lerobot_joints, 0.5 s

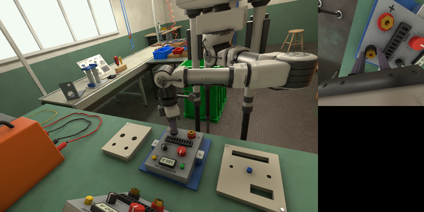R joints -50 92 86 128 86 92 152, 608 -92 67, 0 0 -100, 77 64 0, 31. Torso joints 633. Camera 1027 161 468, -70 -51 -50, -49 85 -17
{"j1.pos": -49.8, "j2.pos": 91.5, "j3.pos": 86.1, "j4.pos": 127.8, "j5.pos": 86.4, "j6.pos": 92.2, "j7.pos": 152.4, "grip.pos": 28, "t1.pos": 633.1}

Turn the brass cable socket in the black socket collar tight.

{"j1.pos": -49.8, "j2.pos": 92.2, "j3.pos": 86.4, "j4.pos": 127.7, "j5.pos": 86.0, "j6.pos": 91.7, "j7.pos": 135.5, "grip.pos": 30, "t1.pos": 633.1}
